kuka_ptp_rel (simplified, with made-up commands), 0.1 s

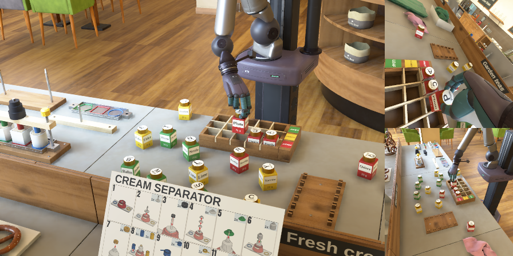R joints 33 25 32 127 61 21 -114, 432 74 149, 1 0 -100, 61 79 1, 31, tips 15 22 124, 24 68 125, 6 68 126, -10 42 56, -22 42 51. Torso joints 671. Base. Camera 1737 701 881, -74 -47 -48, -51 86 -5

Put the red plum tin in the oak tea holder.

GRIP(15.8)
